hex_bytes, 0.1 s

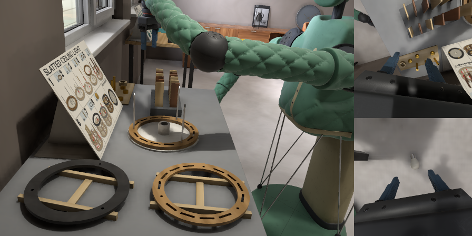R 134 1067 1744, -20 97 -15, -60 0 80, 75. L -100 266 1341, 0 100 0, -50 0 -87, 67. Camera 1259, 3 41 91, 100 -8 0

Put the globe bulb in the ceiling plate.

7E980686980080080051780080080080080080063C
